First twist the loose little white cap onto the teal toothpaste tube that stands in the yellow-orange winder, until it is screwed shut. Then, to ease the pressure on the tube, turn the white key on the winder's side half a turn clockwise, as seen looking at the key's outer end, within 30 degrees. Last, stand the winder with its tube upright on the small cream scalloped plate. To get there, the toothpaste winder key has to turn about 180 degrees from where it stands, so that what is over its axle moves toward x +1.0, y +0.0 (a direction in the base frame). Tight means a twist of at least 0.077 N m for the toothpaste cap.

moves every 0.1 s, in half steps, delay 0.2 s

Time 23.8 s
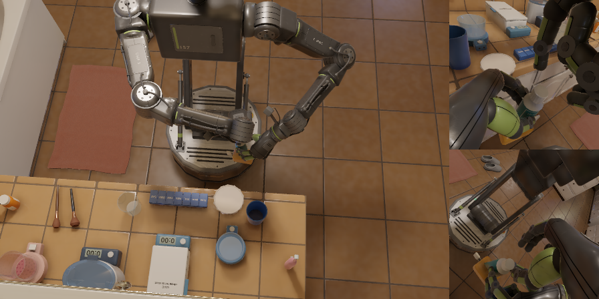C568 R500827395511599493485509599036t515521624i524573625m506572625r490540566l479539560e433772399 L503849391433568529537496593021t514473624i524438626m506437625r490458556l478458551e590813460

R499500502
R498510496
R498522492t500506500i500495500m500496500
R500530490
R500532493t500506500i500495500m500496500
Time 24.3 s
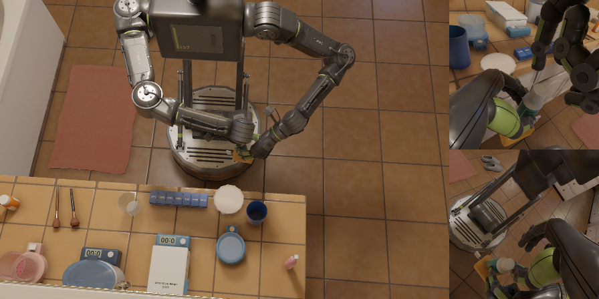C568 R500828394511599493485509599036t515521624i524572625m506572625r490540566l479539560e434773399 L503849391433569529537496593021t516473624i524437626m506437625r490457556l478458551e590813460

R501530496500500500500t500505500i500495500m500496500
R500524500t500504500i500495500m500496500
R499514502t500504500i500495500m500496500 Lt504470489i497518493
Rt500499500i500495500m500496500
Ri500495500m500496500
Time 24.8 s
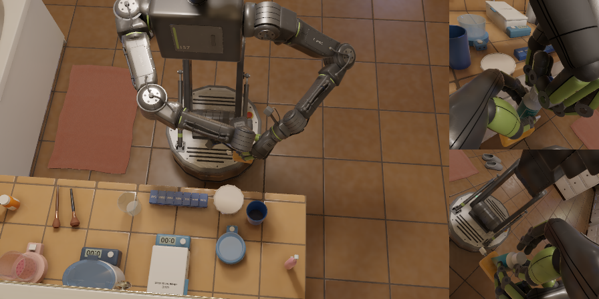C568 R500836392511599493485508599020t515530625i524564625m506565625r490540566l479539560e435778400 L503849391433569529537496593021t516473624i524437626m506437625r490457556l478458551e590813460

Ri500499500m500496500
Ri500501500m500495500
Rt501506499i500497499m500499499
Rt502516495i499491497m500495497r500500498l500500498
Rt502518495m500494497r500500497l501500497
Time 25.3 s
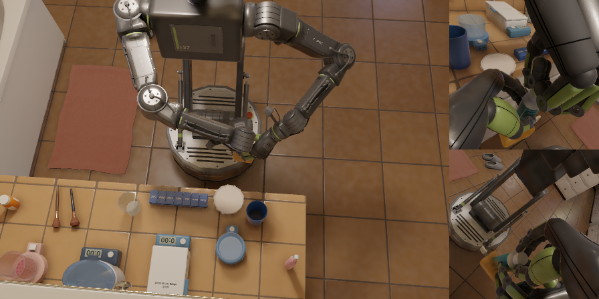C568 R500837392511599493485508599017t515528625i524561625m506561626r490540566l479539560e435778400 L503849391433569529537496593021t516473624i523437626m505437625r490457556l478458551e590813460

Rt502518494i498491497m500492496r500500497
Rt501518494i498490497m500491496r500500497l501501497
R499498502501502498500r500500497
R499498502504518498500r500500497l500500498 Lt503470489
R498496503504538498500r500500497l500500498
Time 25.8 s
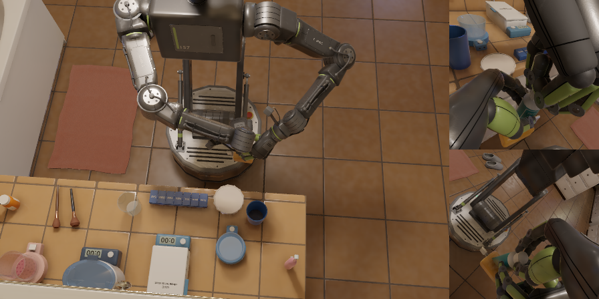C568 R500837392511599493486508599013t515531624i524559625m506561625r490540562l479540555e435778400 L503849391433569529537496593021t515473624i523437626m505437625r490457556l478458551e590813460

R498498503505562496500
R498498503509582494500t503518494r500501497l500501498e422514490
R496496502510592492500t504519494m499490496l500501498
R496496502510596492500t504522492i497489496m499489495e407506498
R499498502511596491500t505525491i497488495m499487494r500501499l500501499
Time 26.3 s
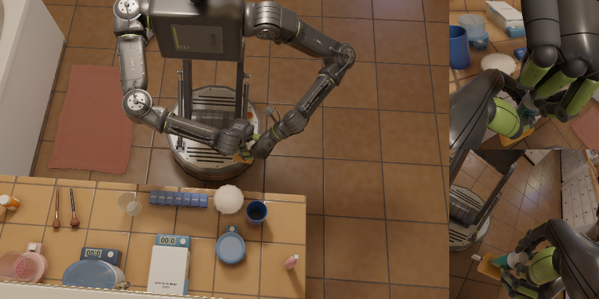C568 R500837392510599493545502589013t514531624i524558625m507561625r490541558l478541552e419781397 L503849391433569529537496593021t515473624i523437626m505437625r490457556l478458551e590813460

R501496503511592491500t505526490i497487495l500501499e423486503
R499498504508582491500r500501499
R499496504507572493500r499501499e464446500
R499496502506564495500
R498498503508558496500e491452499
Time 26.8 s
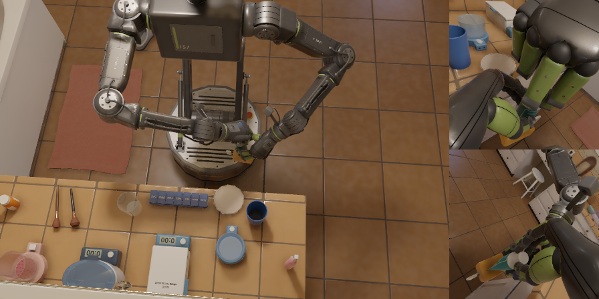C568 R500837392511599493595492529012t514532624i524558625m506561625r490542556l478542551e401775398 L503849391433569529537496593021t515473624i523437626m505437625r490457556l478458551e590813460

R497498505508554496500t504522491i497488495m499488494r500501499e489498502 Le498498499
R499496504506552495500t504517495i498491497m499490496e479548505
R499496502505554496500t504518494i498490496e483572508
R499494502505556496500t504521493i497488496m500489495
R500494500505546496500t504524491i497487495m500488494
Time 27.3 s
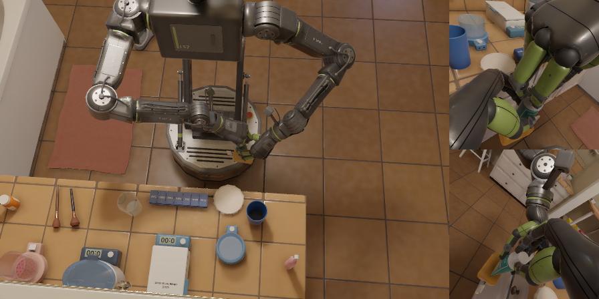C568 R500837392510599494597488478013t515532624i524558625m505561625r490543556l478542551e397778399 L503849391433569529537496593021t515473624i523437626m505437625r490457556l478458551e590813460

R500496500502524497500t504526490m500487494
Rt504522492i498488495m500489495
Rt504517494i498490496m500491496
hold
hold
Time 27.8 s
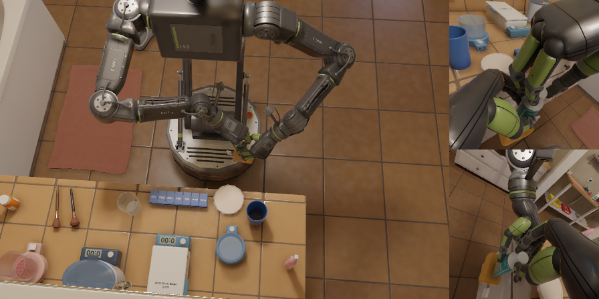C568 R501837392511599493590487458012t515532624i524558625m506561625r490543556l478542551e397784400 L503849391433569529537496593021t515473624i523437626m505437625r490457556l478458551e590813460

hold
R498494503
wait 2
R499494502501516498500
R499496502504534498500
R501496503504542498500
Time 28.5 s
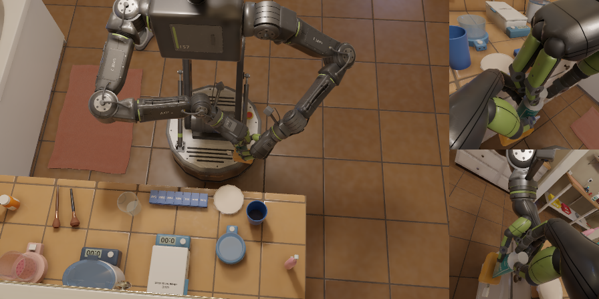C568 R500837392511599493589487457013t515531624i524558625m506561625r490543556l478542551e398785400 L503849391433569529537496593021t515473624i523437626m505437625r490457556l478458551e590813460

R501494503504542498500
R499494502504542498500e527514499
R499496502504542498500t503519494m500490495
R499496502504542498500t504521492i497488495m500489494
R499496502505540496500t505524491i497487495m500487494
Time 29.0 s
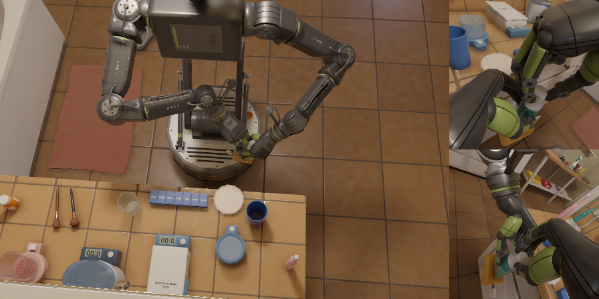C568 R501837392510599493567488426013t514532624i524558625m506561625r490543556l478542551e404792400 L503849391433569529537496593021t515473624i523437626m506437625r490457556l478458551e590813460

R497496501504540498500t506525490m499486493
R497496501504540498500m499486493
R499494502501532498500t508525490 Lt502471489
R498496503501520498500
R497498501500494500500 L499496502
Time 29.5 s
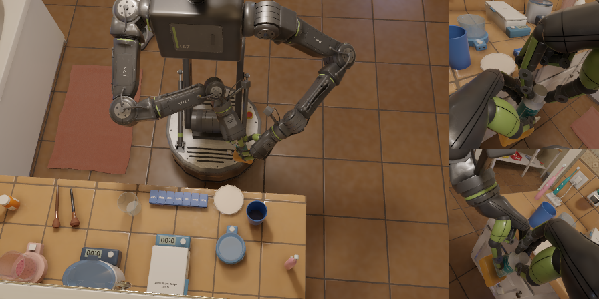C568 R501837392511599494535490407012t511532623i524557625m505561625r490543556l478542551e412797401 L503849391434569530537496593021t515473624i523437626m506437625r490457556l478458551e590813460

hold
hold
hold
Rt509525491
R498498503500502500500
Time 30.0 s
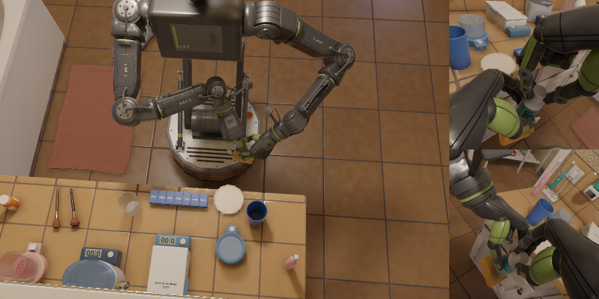C568 R501837392511599494536490407012t512532624i524557625m506561625r490543556l478542551e411797401 L503849391434569530537496593021t514473624i523437626m505437625r490457556l478458551e590813460

R498498503500510500500
R497496501501518498500
R497496501503522499500 Lt505471490
R499496502503520499500
hold
Rt510525490i497487494
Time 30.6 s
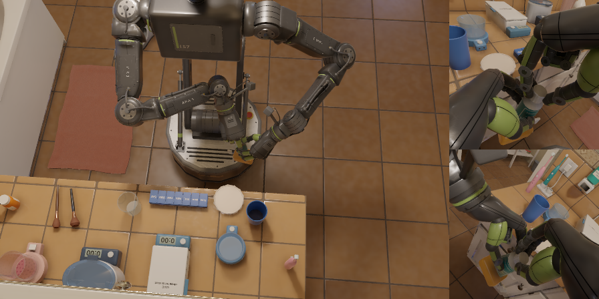C568 R501837392511599494524491403012t513532624i524557625m506561625r490543556l478542551e415799402 L503849391434569530537496593021t513473624i523437626m505436625r490457556l478458551e590813460

hold
hold
Rt507517495i498492497m500491496
Rt501504499i500498499m500498499
Rt500498500i500501500m500501500
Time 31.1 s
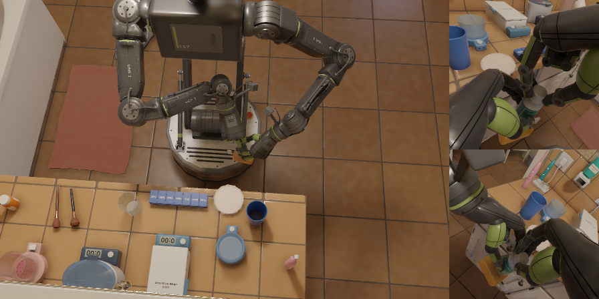C568 R501837392511599494521492403012t513532624i524557625m506561625r490543556l478542551e416799402 L503849391434569530537496593021t513473624i523437626m506436625r490457556l478458551e590813460

Rt500497500i500503500m500503500
Rt501494500i500509500m500506500r500500501l500500501
Rt503491500i501514500m500510500r500498504l500498504
Rt502494500i500511500m500507500r500497505l500499503
Ri499505500r500498506l501498505
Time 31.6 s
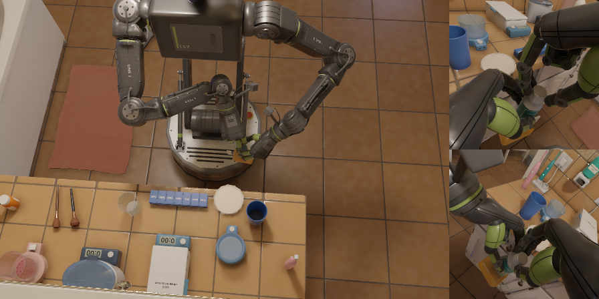C568 R501837392511599494521492403023t513526624i524564625m506566625r490543556l478542551e416799402 L503849391434569529537496593021t514473624i523437626m505437625r490457556l478458551e590813460

Rt501500500l500500503
Rl500500503
R498494503r500500502l500500502
R495480504r500500502
R491462503499500494500r500500502l501500501e490484493
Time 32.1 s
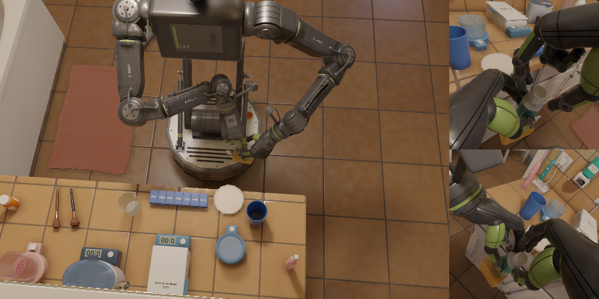C568 R501837392511599494521492403034t515522624i524572625m506571625r490540563l478540557e416799402 L503849391433569529537496593021t514473624i523437626m505437625r490457556l478458551e590813460

R479446503502500479500r500500502l501500501e459488496
R464440502503500463500e423504506 L497492501t506471490i497518493
R452446499504500447500l500499501e387526525 L499478494498498499500
R447456496506498438500t500504500i500496500m501496500l500499501 L503460485497494501500
R448466491506498434500 L508436474496488502500
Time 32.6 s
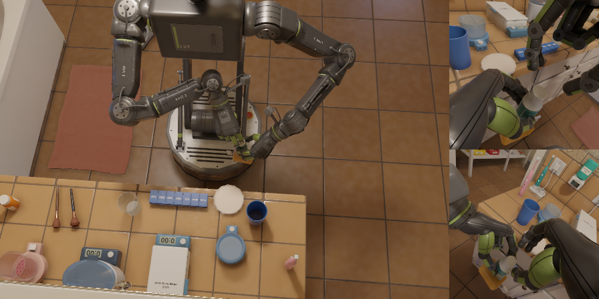C568 R496825392530595495519489402034t515522624i524571625m506571625r490540566l479540559e400799404 L503848391433569529537496593021t515474624i522437626m505437625r490457556l478458551e590812460

R451476483506498434500t500501500i500499500m500499500 L512418467495486504500t503470489
R453488473506496434500t501507499i500498500m500497499r500500499l501500499 L516404462492484504500
R458500459507496432500t500501500i500501500m500499500r500501500l501500500e414544599 L515398460492482504500
R459514446507498432500t501509498i500496499m500495499r500500498l500500499e445544588 L514396459492482504500
R462526435507498432500t500499500i500500501m500500501r500500501l500500501e475548572 L514400459494484505500
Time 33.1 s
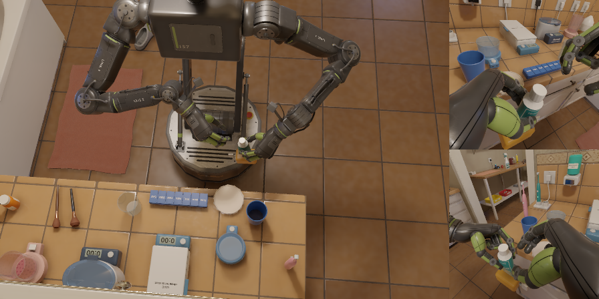C568 R485818387578562501513485402025t515527624i524568625m506567625r490540566l479539559e370812426 L506829382429568517525502597021t516474624i522437625m505438625r490457556l478458551e594804456

R466538429506498434500t500508498i500496499m500497499r500500499l500500499e504550551 L513406460494484505500
R475540430507498437500t499495502i500501501m500502501r500500501l500500501 L511416466494486505500t502470489i499518493
R497532444506498448500 L509436477495490504500
R518520464503498463500 L506458487496492502500
R532506485501500481500t500498500 L502480497
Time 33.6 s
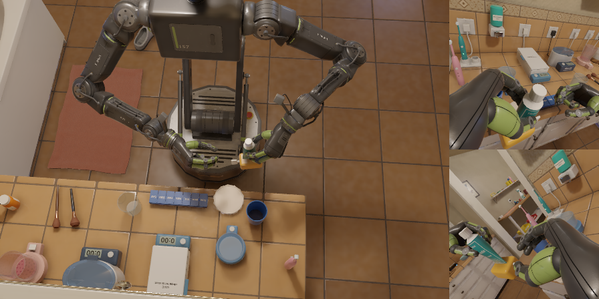C568 R478824369600508505506485401021t515530624i524566625m506566625r490540566l479539559e372824437 L509805371424565503511508599021t515474624i523437625m505438625r490457556l478458551e595799449

R532498500 L499492502
R517496504
hold
hold
hold
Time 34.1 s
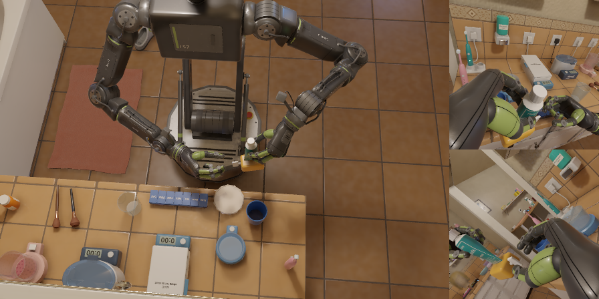C568 R485825366600495506505485401025t515526624i524567626m506567625r490540566l478539560e379829436 L510802370424565501509509599021t515474624i523438625m505438625r490457556l478458551e595799449

hold
hold
R501498503
hold
Lt501470489
hold
